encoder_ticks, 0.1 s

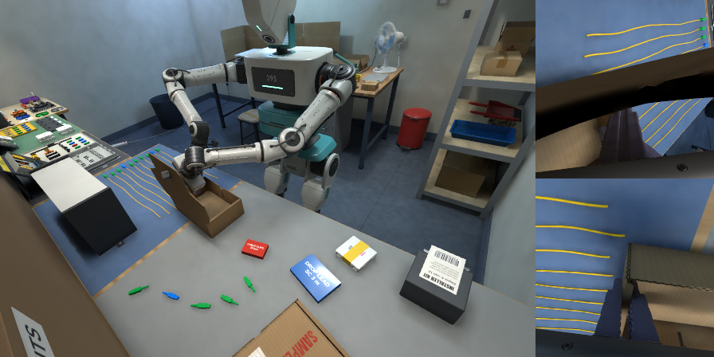R joints 95 35 -117 107 -117 62 -93, 515 -161 35, 37 -3 -93, 8 100 0, 8. L joints 65 -4 -56 47 82 -69 30, 565 -160 92, -2 -68 -73, -10 -73 68, 0. Torso joints 359. Base. Camera 900 610 660, -58 -54 -60, -62 78 -11
3134,2447,712,3264,716,2756,990,8,2788,1997,1413,2578,2976,1262,2388,0,359,0,0,2048

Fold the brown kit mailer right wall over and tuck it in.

3136,2447,714,3264,718,2756,986,0,2777,1992,1410,2551,2971,1271,2367,0,359,0,0,2048
